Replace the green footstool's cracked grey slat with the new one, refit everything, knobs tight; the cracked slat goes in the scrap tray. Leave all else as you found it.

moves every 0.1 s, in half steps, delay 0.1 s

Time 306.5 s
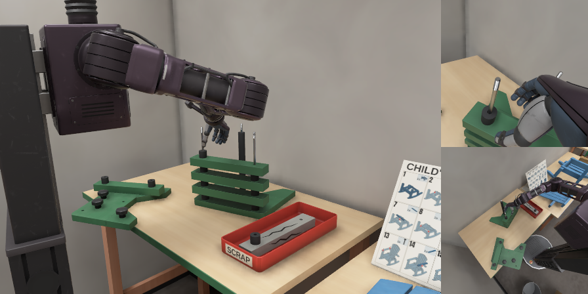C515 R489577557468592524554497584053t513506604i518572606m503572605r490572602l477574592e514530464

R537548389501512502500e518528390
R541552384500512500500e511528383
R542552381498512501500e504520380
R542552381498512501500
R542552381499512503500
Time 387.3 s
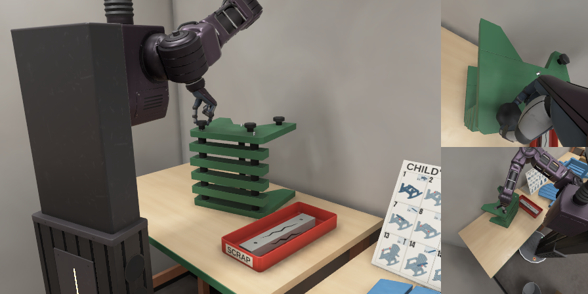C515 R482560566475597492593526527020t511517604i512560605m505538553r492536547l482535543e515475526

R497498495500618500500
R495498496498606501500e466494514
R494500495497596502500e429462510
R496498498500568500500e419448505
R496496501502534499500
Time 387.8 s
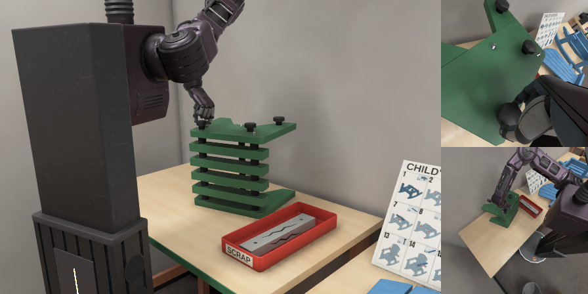C515 R482560566479597515577526442020t512517604i512560605m505538553r492536547l482535543e503472530

hold
hold
hold
R500500500500496500500t502508498i501490498
R500500500500484500500t501502500i501498500e513504498
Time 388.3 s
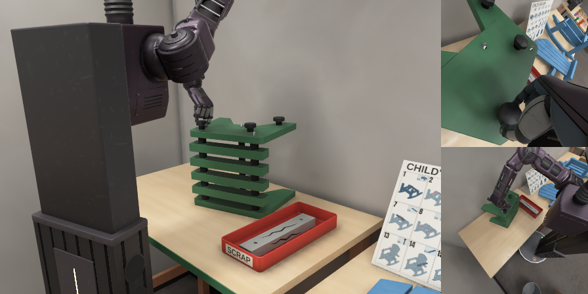C515 R482560566481597517573525436019t512518604i512561605m505538553r492536547l482535543e497468531

R500500500500444500500t500499500i500502500e545520495
R499500503499402503500t499497500i500504500e574536490
R502500506501380502500t499495500i500505500
R500500507501374502500
R495498503502372499500e547506477
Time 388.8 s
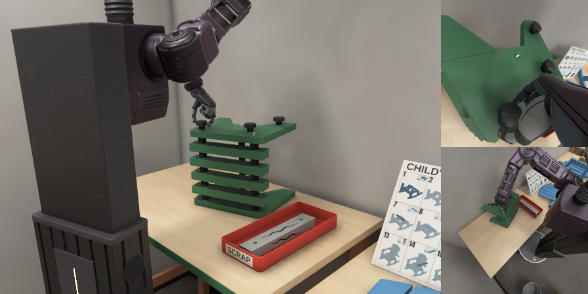C515 R482560567474597500596526497027t513512604i512566605m505538553r492536547l482535543e508473529

R494498502500372500500e564522473
R497500502500372500500m500499503r500498502l500499503e578540468
R495500503500374500500m500500505r500497503e578548465
R494500502501374502500i501499500m500500505r500500504l501499505
R493500500500374500500t501500500m500500505r500500503
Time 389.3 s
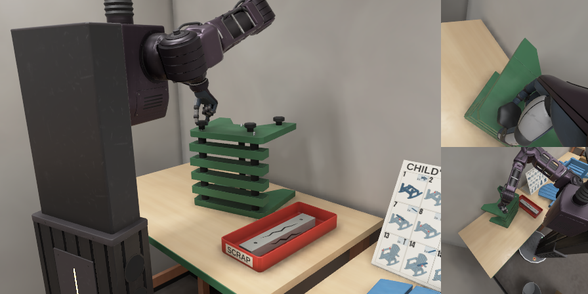C515 R482560567488596476545526585028t512512604i512567605m505537557r492534549l482534545e524479522

R492500498500374500500m500499504r500500502l500500502e532508473
R492500498500374500500m500499503r500500502l500500501
R494498499503378501500m500500502r500500502l500500501
R494498499503382501500l500500501
R495500496500380500500r500500502
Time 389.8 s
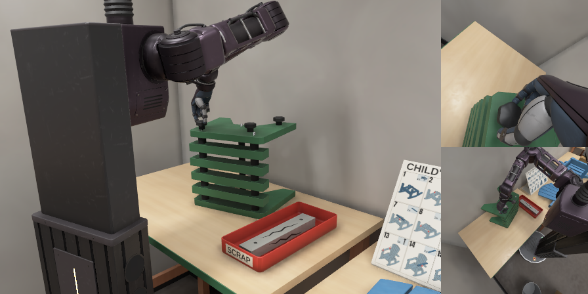C515 R481560567515597479445526580027t513512604i513566605m505537562r492534553l482534549e532484516

R494500495499380498500
R494500495500376500500r500499502l501499501e492550520
R497500495500374500500e483536524
R498500494500372500500e470520533
R498500494500372500500e459490536
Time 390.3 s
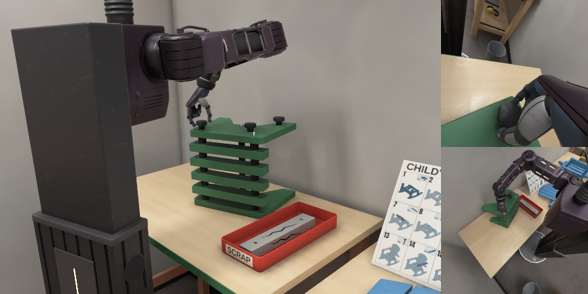C515 R481560566526597502404526491028t513512604i513566605m505537562r492533556l482533550e532496519

R498500494500372500500e447464539
R499498496502372499500e439446538
R501498497502372499500e435442533
R502498499500374500500e441452527
R502500499500408500500e460470516
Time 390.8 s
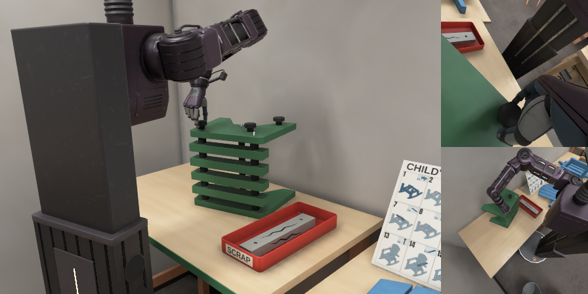C515 R481560566509597524466526410028t513512604i513566605m505537562r492533556l483533550e519488528

R502500499500456500500
hold
R499498498
hold
Rt500505500i500495500
R497498499500504500500
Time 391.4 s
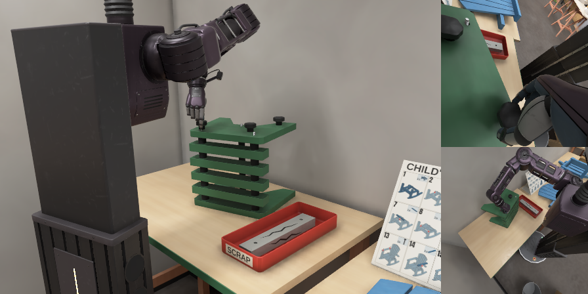C515 R481560566501597526495526404028t513512604i513566605m505537562r492533556l483533550e514484530

R497498499500506500500t500505500i500495500
R499500498500508500500t500504500
R496500498500522500500t500504500i500499500
R494500499500564500500t500502500i500496499e512496492
R494500502500602500500t501508499i501491498m500500498r500500498l500500499
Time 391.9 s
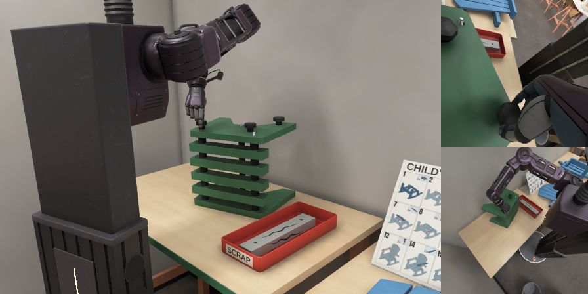C515 R481560566503597525487526404021t512516605i513562606m505537562r492533556l483533550e515484530

R494500502502622499500t502513497i501486497m500500497l500500498e542508476
R494500502500626500500i501486497r500500497e558524467
R495498503500626500500t502514497i501486497m500500497l501500498
R496498505500628500500r500500497l501500498
R496498505500628500500m500500497
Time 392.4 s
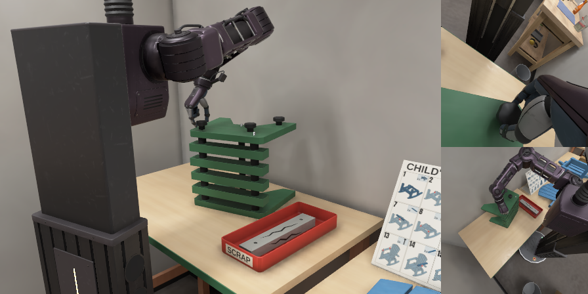C515 R481560566523597511413526459019t512517604i513561605m505537559r492533553l483533548e524486524

R498498504502628499500r500500498l500500498
R499498503500628500500m500500498r500500498l500500498
R499498503500618500500m500500498r500500498
R499498503500594500500
R498498501500574500500t503514497m500500498r499501498l500501499
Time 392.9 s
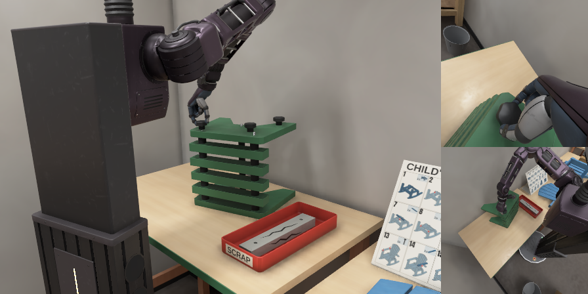C515 R481560567520597484424526559019t512517604i513561605m505537555r492533550l483533545e522471520

R498498501500564500500e428448509
R498498501500560500500e451470507
R500498500499564498500e471484503
R500500500499568498500m500501499r500501499l500501499e488494501
R500500500502570499500e510508500
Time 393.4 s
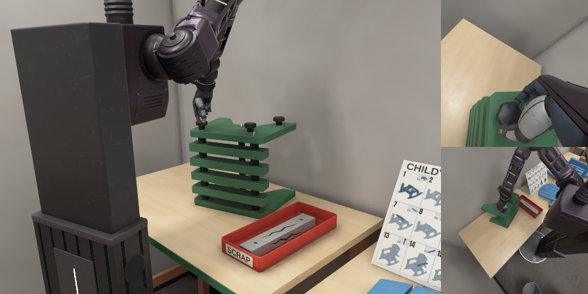C515 R481560567508597475470526592019t512517604i512561605m505537553r492534548l482534544e507459521

R499500498502582499500e537528501
R500500500500604500500e555552506
R502500499500620500500e560574512
R502498499500626500500e547584519
R501498497500628500500
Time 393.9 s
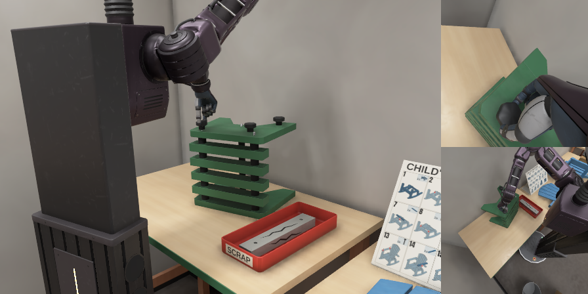C515 R482560567488597477544526586020t512517604i512561605m505538553r492535547l482535543e516468522

R499500496498630501500e475522527
R498500494497628499500
R498498494497628499500e451492524
R497498495498622501500e455490519
R497498495500610500500e464494515
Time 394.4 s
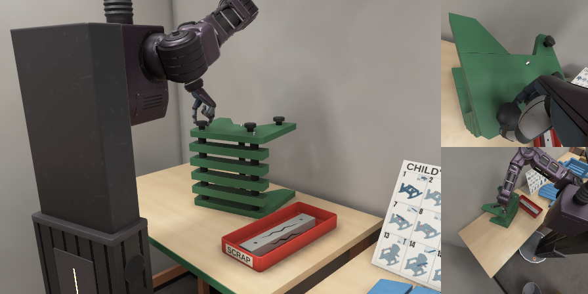C515 R482561566474597500597526500020t512517604i512560605m505538553r492535547l482535543e512475528

R494500495497598499500e430464512
R496500498498570501500e417450507
R496498501501536502500
hold
hold
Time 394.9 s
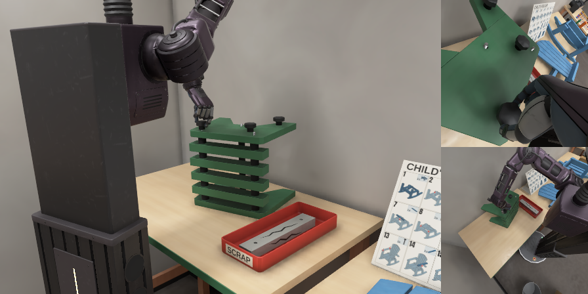C515 R481560566481597517573526437019t512518604i512561605m505538553r492535547l482535543e497468531

hold
R498498501500496500500t502509498i501490498r500501500
R500500500500486500500t501503500i501497500e512504499
R500500500500444500500t500499500i500501500r500499500e544520496
R501500502498402501500t500497500i501503500r500499500e574536490
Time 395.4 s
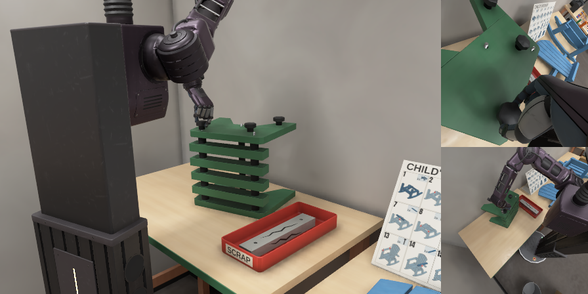C515 R482560566480597516575526439020t513517604i512561605m505538553r492535547l482535543e498468531

R502500506500380500500t499495500i500505500e567528485
R500500507503374501500
R495498503500374500500i500502500e548508479
R494498502500374500500e559516473
R494500502500374500500m500499504r500500502l500500502e576540469
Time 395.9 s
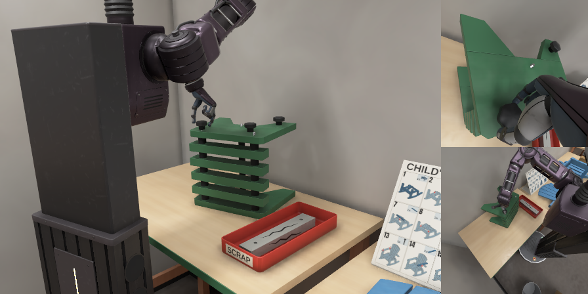C515 R482561567475597492592526529028t513512605i512567605m505538553r492534547l482535543e513473527

R495500503501374502500m500498506r500499505l500499503e575546465
R495500503500374500500m500498506r500500504l501498503
R494500502500372500500m500500505r500500503l500499504
R492500498500374500500m500501504r500500502e533512474
R492500498501374502500r500499502
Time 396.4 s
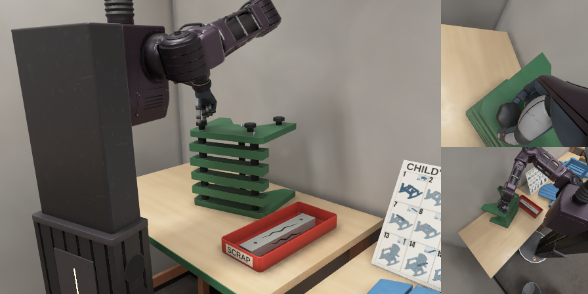C515 R481561567496596474515527595027t513512605i512567605m505536559r492534552l482533547e528481519

R493500497501376502500r500500502l500500501
R493498497502380499500m500500501r500500502l501499502
R495498496502382499500
R495500496500382500500
R497500495500378500500e496548515
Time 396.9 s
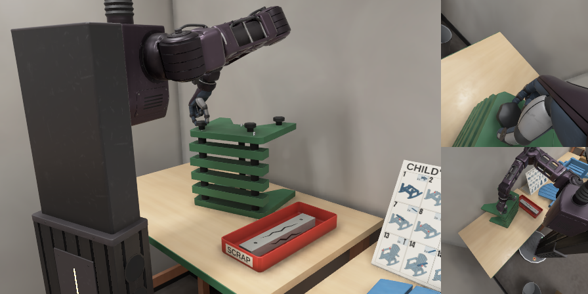C515 R481560566521597484424526560028t513512605i512567605m505537562r492533555l482532550e534488516

R495500493500374500500
R495500493500372500500e471524532
R497500495500370500500e457496540
R499500496502370499500e449462538
R499498496502372499500e442446535
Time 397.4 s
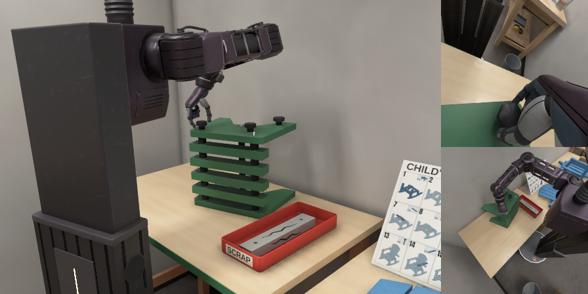C515 R481561566523597510412525461028t513512605i512567605m505537562r492533555l482532550e529496523

R502498496502374499500e438444533
R503498498500374500500e441452527
R502500499500408500500
R499500498500456500500
R499500498
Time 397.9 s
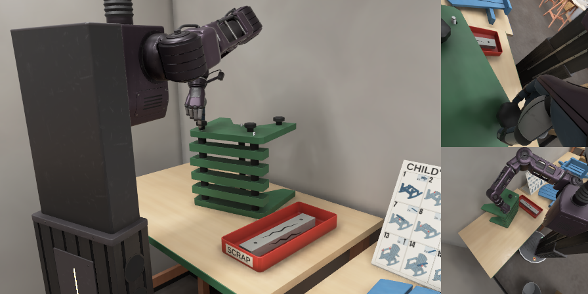C515 R481560566503597526489526404028t513512605i512567605m505537562r492533555l482532550e515485530

hold
hold
R497498499500502500500t500505500i500495500
R496498498500504500500e497496502
R497500499500506500500t500505500i500495500e496492501
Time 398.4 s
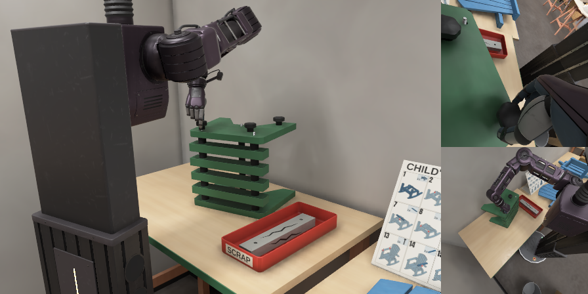C515 R481560566501597526493526404024t513514605i512564605m505537562r492533555l482532550e515485530

R497500499500516500500t500505500i500495500
R494500499500556500500i500499500
R493498500500598500500t500503499i500496499e521494485
R494500502500620500500t501508498i501491498m500500498r500501499l500501499e536502478
R495500503500626500500t502513497i501486497m500500497r500500497l500500498e553522471
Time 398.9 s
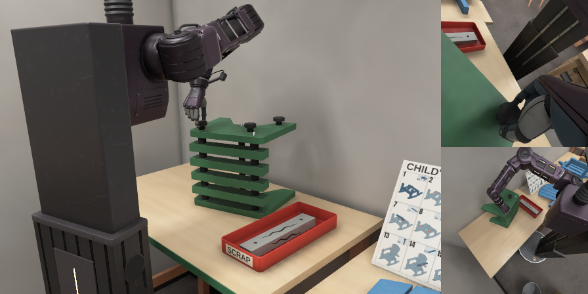C515 R481561566513597522449526418020t512516605i513562605m505537562r492533555l482532550e517484529

R495498503500626500500t503513497e557524466
R497498502500626500500t503514497i502486497m500500497l501500498
R497498502500626500500i502486497r500500498l501500498e521464471
R498498504500628500500m500500497r500500498e498434477
R498498504500628500500r500500498l500500498
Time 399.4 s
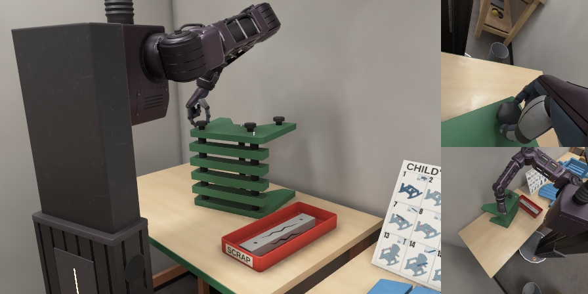C515 R481561567526597498404526508019t512517604i513561605m505537558r492533552l483533547e527484521

R498498501500622500500e434398500
R498498501500600500500m500500498r500500498l500500498
R498498501501576497500
R498498501501562497500e434454507
R500498500499560498500m500500498r499501499l500501499e461474503
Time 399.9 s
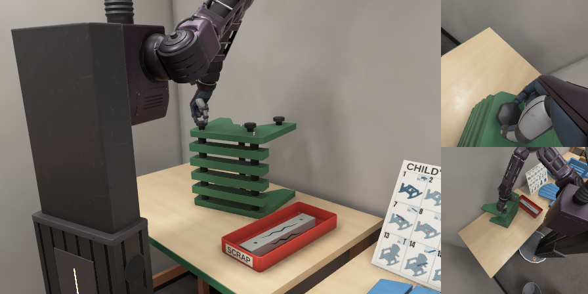C515 R481561567515597479445526579019t511517604i513560605m505537555r492533549l482533545e513463521

R500498500500562500500e477486502
R499498498499568498500e485492503
R499498498501570497500e506506501
R499500498501578497500t504514497m500501499r500501499l500501499e530524501
R499498498501596497500e549548505
